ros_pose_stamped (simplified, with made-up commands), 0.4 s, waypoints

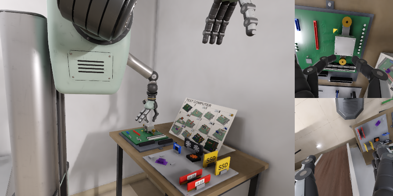R 385 -142 573, 0 0 -100, 0 100 0, 126, tips 0 -75 145, 23 74 147, 0 74 147, -23 74 147. L 375 610 107, 0 0 -100, 93 36 0, 34, tips 0 27 145, 23 -103 129, 0 -25 147, -23 -103 129. Base. Camera 91 -561 482, 21 96 -18, 98 -20 5
right_pose: {position: {x: 0.3855, y: -0.1423, z: 0.5735}, orientation: {x: 0.000, y: -1.000, z: 0.001, w: 0.001}}
right_gripper: {position: 0.1261}
right_thumb: {thumb_x: 0.0000, thumb_y: -0.0753, thumb_z: 0.1451}
right_index: {index_x: 0.0230, index_y: 0.0736, index_z: 0.1467}
right_middle: {middle_x: 0.0000, middle_y: 0.0736, middle_z: 0.1467}
right_ring: {ring_x: -0.0230, ring_y: 0.0736, ring_z: 0.1467}
left_pose: {position: {x: 0.3752, y: 0.6099, z: 0.1068}, orientation: {x: -0.564, y: -0.826, z: -0.002, w: 0.001}}
left_gripper: {position: 0.0339}
left_thumb: {thumb_x: 0.0000, thumb_y: 0.0266, thumb_z: 0.1449}
left_index: {index_x: 0.0230, index_y: -0.1025, index_z: 0.1291}
left_middle: {middle_x: 0.0000, middle_y: -0.0250, middle_z: 0.1466}
left_ring: {ring_x: -0.0230, ring_y: -0.1028, ring_z: 0.1290}
base: {forward: 0.0000, left: 0.0000, turn_left: 0.000}

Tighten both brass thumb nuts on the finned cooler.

right_pose: {position: {x: 0.3856, y: -0.1426, z: 0.5734}, orientation: {x: 0.000, y: -1.000, z: 0.000, w: 0.001}}
left_pose: {position: {x: 0.3890, y: 0.5723, z: 0.0775}, orientation: {x: -0.449, y: -0.894, z: -0.001, w: -0.002}}
left_gripper: {position: 0.0333}
left_thumb: {thumb_x: 0.0000, thumb_y: 0.0258, thumb_z: 0.1449}
left_index: {index_x: 0.0230, index_y: -0.1022, index_z: 0.1292}
left_middle: {middle_x: 0.0000, middle_y: -0.0243, middle_z: 0.1468}
left_ring: {ring_x: -0.0230, ring_y: -0.1029, ring_z: 0.1289}
